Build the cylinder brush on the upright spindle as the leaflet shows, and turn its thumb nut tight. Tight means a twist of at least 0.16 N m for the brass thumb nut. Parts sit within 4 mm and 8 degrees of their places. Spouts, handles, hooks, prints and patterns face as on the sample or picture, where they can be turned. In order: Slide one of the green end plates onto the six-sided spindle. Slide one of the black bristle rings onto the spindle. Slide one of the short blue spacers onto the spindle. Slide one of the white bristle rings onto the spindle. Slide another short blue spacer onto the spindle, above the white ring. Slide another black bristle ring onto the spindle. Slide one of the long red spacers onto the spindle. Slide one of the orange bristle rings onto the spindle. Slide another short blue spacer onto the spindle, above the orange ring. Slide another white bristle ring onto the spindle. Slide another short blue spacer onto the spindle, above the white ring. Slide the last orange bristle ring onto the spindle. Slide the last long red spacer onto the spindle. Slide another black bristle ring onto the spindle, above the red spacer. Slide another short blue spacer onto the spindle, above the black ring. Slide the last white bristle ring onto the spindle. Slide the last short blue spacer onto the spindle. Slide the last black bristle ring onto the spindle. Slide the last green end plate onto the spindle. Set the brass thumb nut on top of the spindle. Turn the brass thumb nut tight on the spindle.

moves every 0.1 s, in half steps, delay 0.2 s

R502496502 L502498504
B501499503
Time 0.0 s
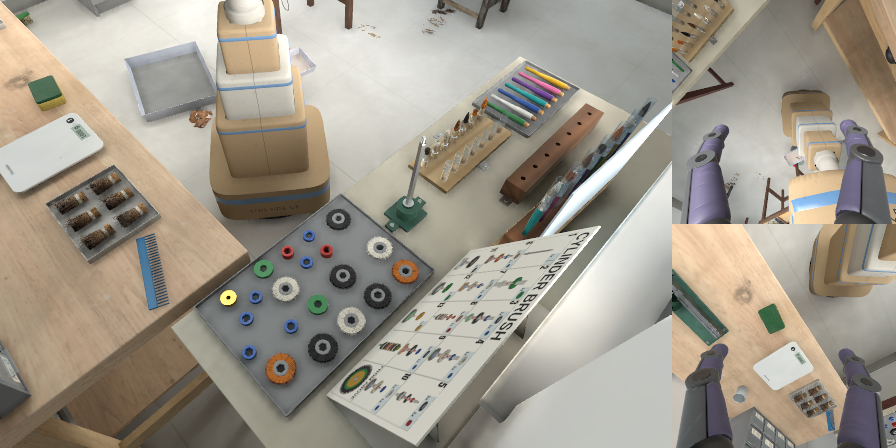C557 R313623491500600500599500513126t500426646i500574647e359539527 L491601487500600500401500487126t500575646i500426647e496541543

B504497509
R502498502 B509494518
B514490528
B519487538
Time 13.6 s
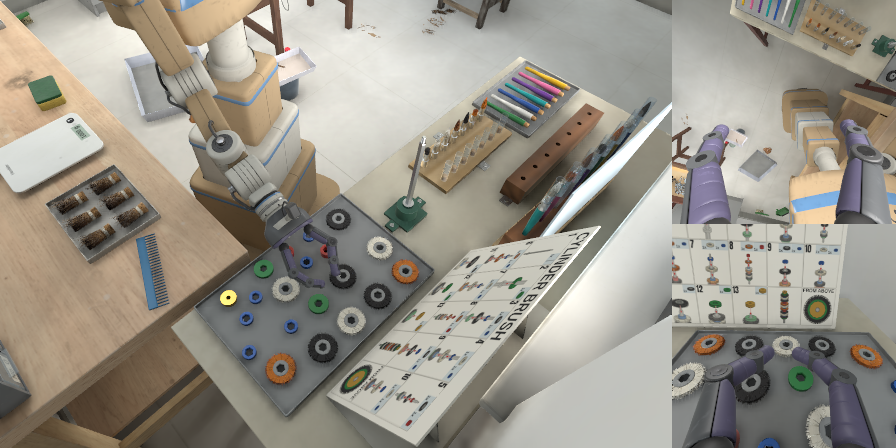C557 R494680344563538432427500432019t500481646i500517646e419650440 L545581510500600500463500407126t500575646i500426647e497520542

R498498502500500500500t500505500i500495500
Rt500506500i500495500
Rt500505500i500495500
Rt500505500i500495500
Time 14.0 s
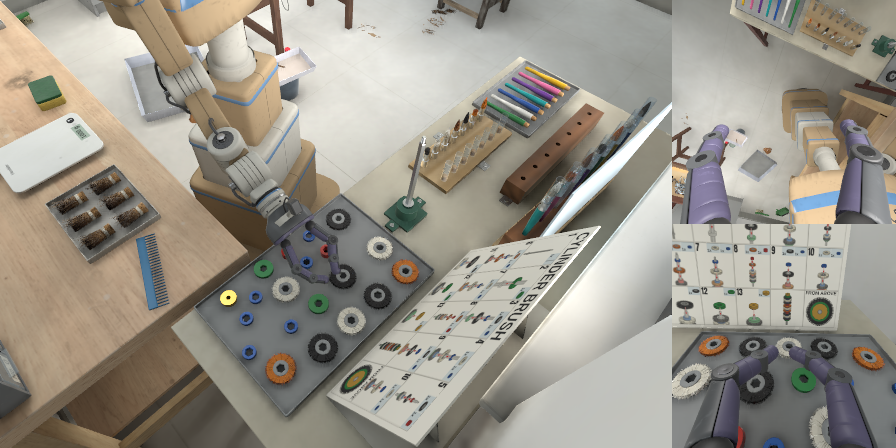C557 R494680344563538432427500432008t500487646i500512646e419650440 L545581510500600500463500407126t500575646i500426647e497520542

R496500498500498500500t500488500i500512500
R490510492500494500500t500477500i500522500
R483524481500488500500
R473538473500482500500
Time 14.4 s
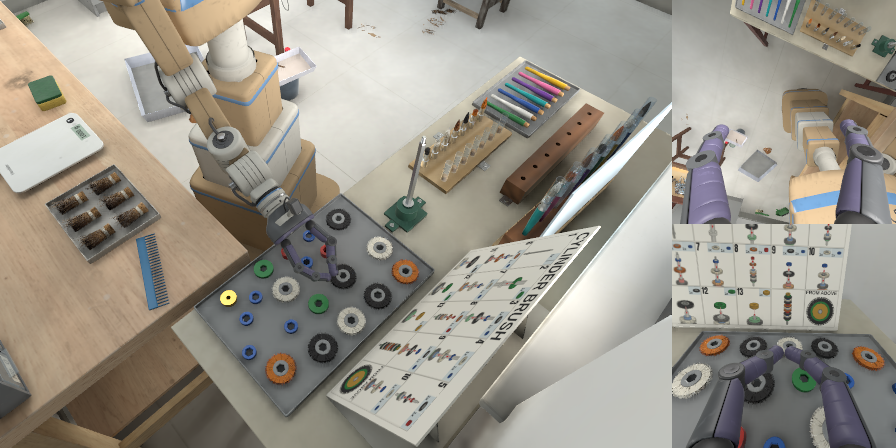C557 R494680344564538433427500431012t500485646i500513647e418650438 L545581510500600500463500407126t500575646i500426647e497520542

R471540471500480498500
R475534475500484498500
R485520483500488500500
hold
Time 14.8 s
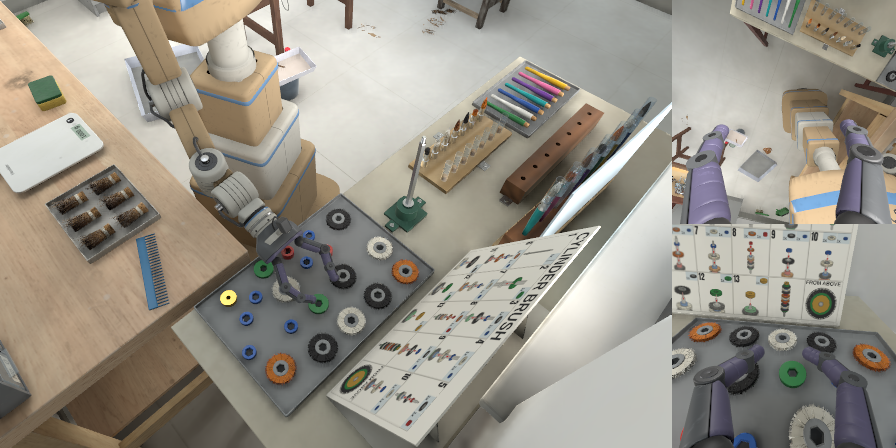C557 R489688338571538441436500423045t500468646i500530647e411651427 L545581510500600500463500407126t500575646i500426647e497520542

R498498502
hold
hold
R498508502
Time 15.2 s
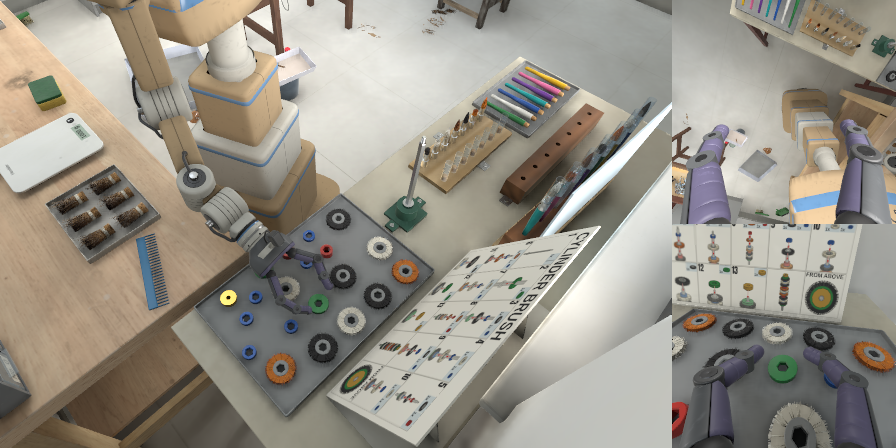C557 R488690337573538443439500421046t500468646i500531647e410651424 L545581510500600500463500407126t500575646i500426647e497520542

R498520502498500500500
R498522504
R500518504
R500516502
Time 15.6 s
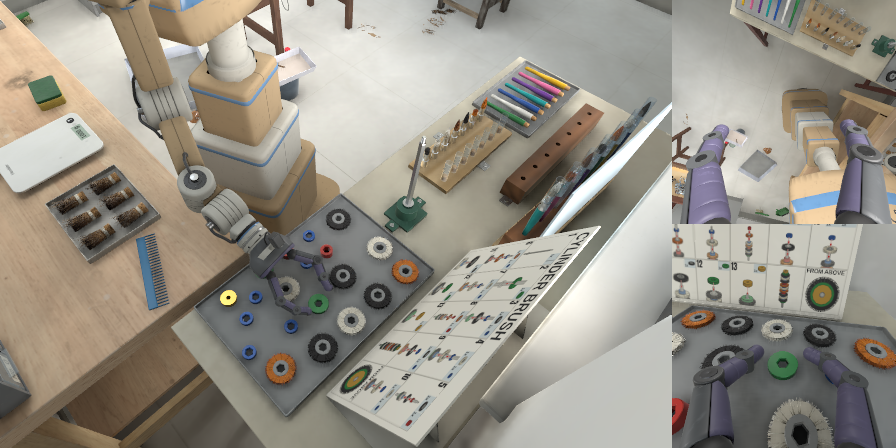C557 R488693337573537443439500421046t500468646i500531647e410651424 L545581510500600500463500407126t500575646i500426647e497520542

R500514502
hold
hold
Rt500505500i500495500
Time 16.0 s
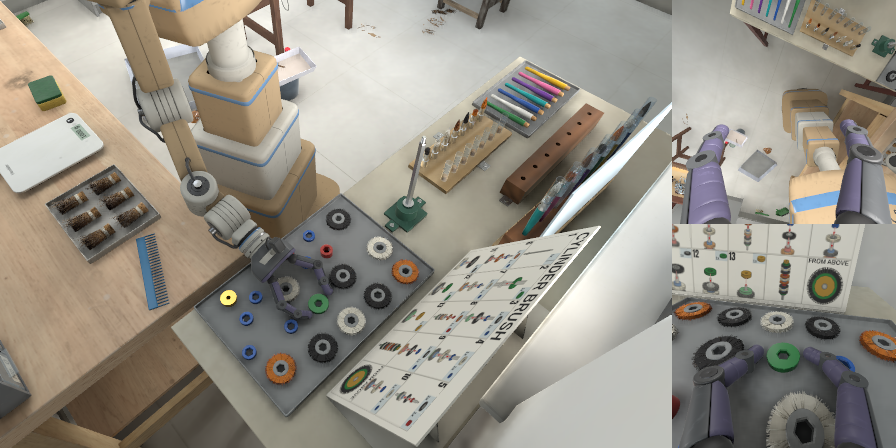C557 R488697337573537443439500421045t500468646i500531647e410651423 L545581510500600500463500407126t500575646i500426647e497520542

R498498502
Rt500505500i500495500
Rt500506500i500495500
Ri500499500
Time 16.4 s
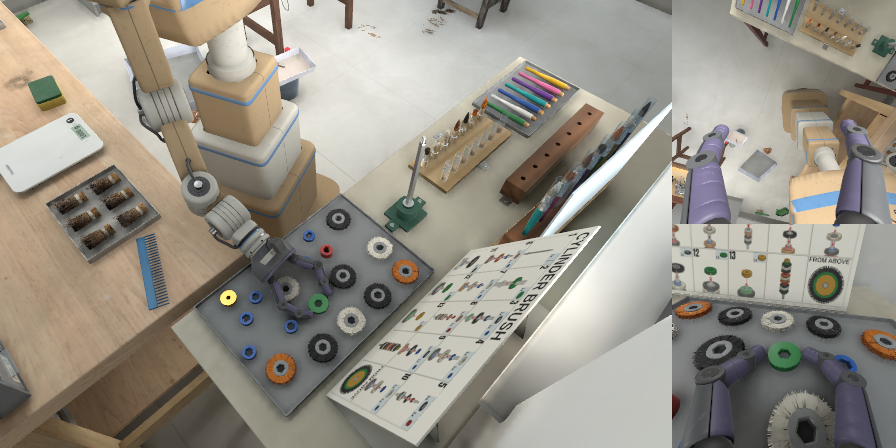C557 R488697337573537443439500421039t500471646i500527647e410651423 L545581510500600500463500407126t500575646i500426647e497520542

Rt500503499i500496499
Rt500506498i500490497
Rt500509497i500485496
Ri500487496
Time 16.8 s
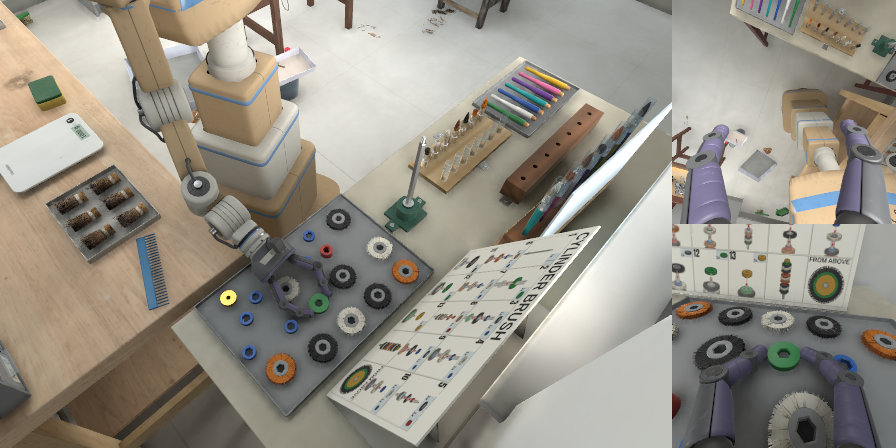C557 R488697337573537443439500421037t500472647i500526647e410651423 L545581510500600500463500407126t500575646i500426647e497520542

Rt500511497i500487496
hold
Ri500488497
hold
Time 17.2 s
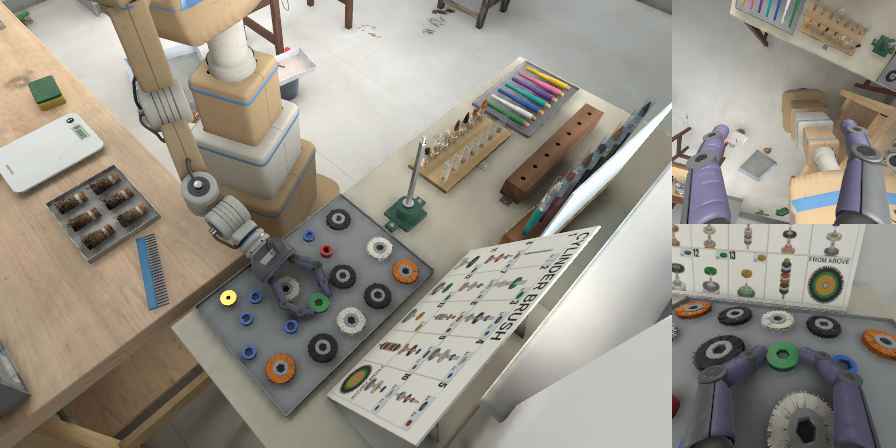C557 R488697337573537443439500421035t500473646i500524646e410651423 L545581510500600500463500407126t500575646i500426647e497520542

hold
R498492502
R498482502
R500464502t500509498i500489497
R504448506t500506498i500493498
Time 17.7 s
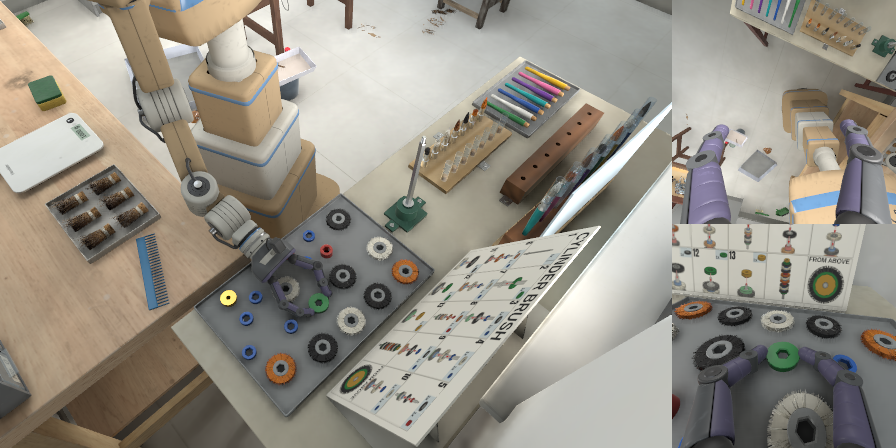C557 R488696337573537443439500421035t500473646i500525646e410651423 L545581510500600500463500407126t500575646i500426647e497520542

R517432523500496500500t500505499
R534424542500492500500t500506498i500492498
R545422556500488500500t500507498i500490497
R549426560500488498500t500508498i500488497
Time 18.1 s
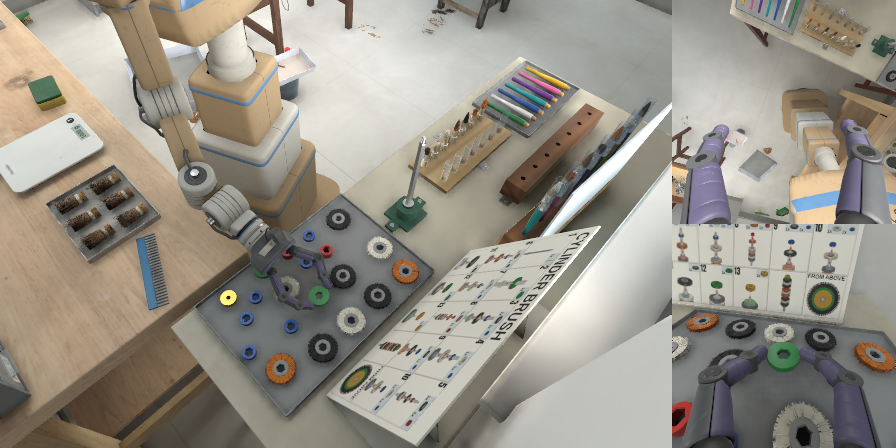C557 R490686340574538445440500420035t500473646i500525647e410651428 L545581510500600500463500407126t500575646i500426647e497520542

R553424563498486498500t500509498i500487497
R553426561498486498500i500486496
R553422561500486500500
R551422560500486500500
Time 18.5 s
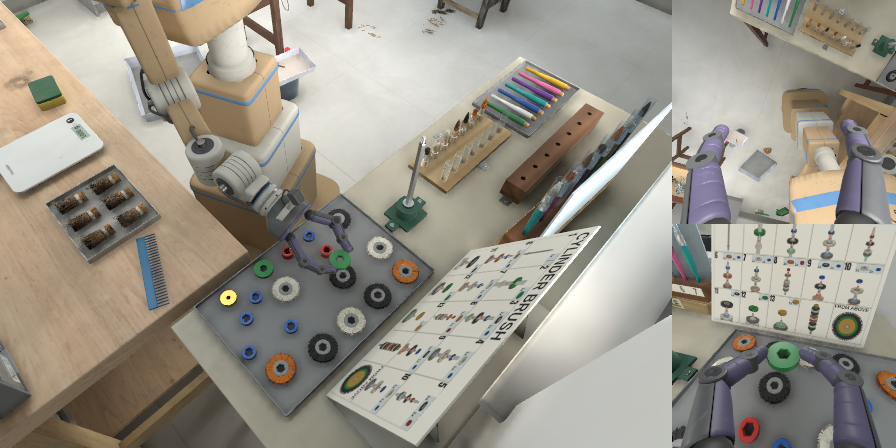C557 R501671352579537451448500415035t500474646i500525647e414651433 L545581510500600500463500407126t500575646i500426647e497520542

R549422558500486500500
R547422558500488500500
R547420558500488498500
R547418558500486498500
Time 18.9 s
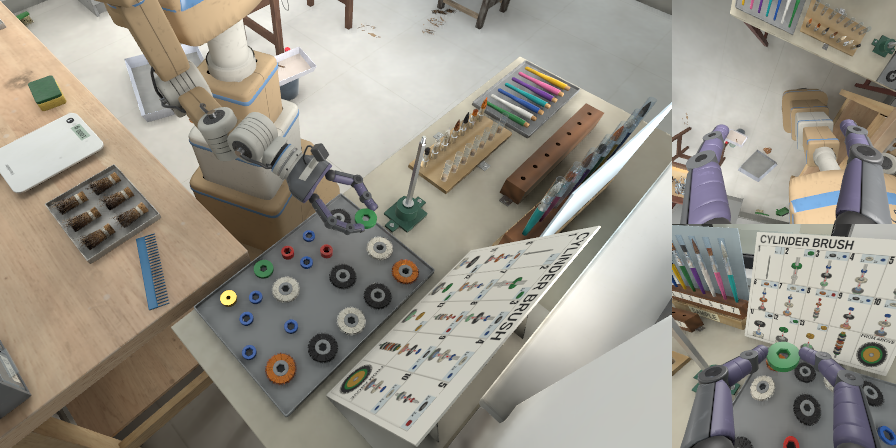C557 R512655364583538459456500410035t500473646i500525646e420650436 L545581510500600500463500407126t500575646i500426647e497520542

R547420556500486500500e531494473
R549428558500486500500e531492471
R551450560500486500500e533490487
R555466565500486498500
